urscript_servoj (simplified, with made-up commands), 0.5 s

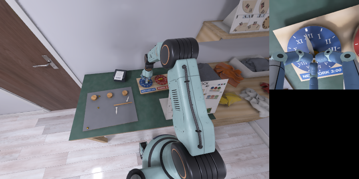R joints -2 48 82 1 45 132, 581 19 64, 0 1 -100, -66 -75 -1, 9, tips 0 -12 131, 10 6 132, -12 6 133. Torso joints 313. Base. Head -7 56. Camera 40 201 733, 56 -7 -83, -13 -99 0
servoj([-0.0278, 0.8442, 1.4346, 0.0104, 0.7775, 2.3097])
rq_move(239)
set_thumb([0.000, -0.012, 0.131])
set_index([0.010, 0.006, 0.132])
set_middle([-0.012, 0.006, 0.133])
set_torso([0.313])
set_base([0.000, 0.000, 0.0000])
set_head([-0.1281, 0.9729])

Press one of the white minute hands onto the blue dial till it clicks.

rq_move(169)
set_thumb([0.000, -0.033, 0.135])
set_index([0.031, 0.018, 0.138])
set_middle([-0.032, 0.018, 0.138])
set_base([0.000, 0.000, 0.0001])
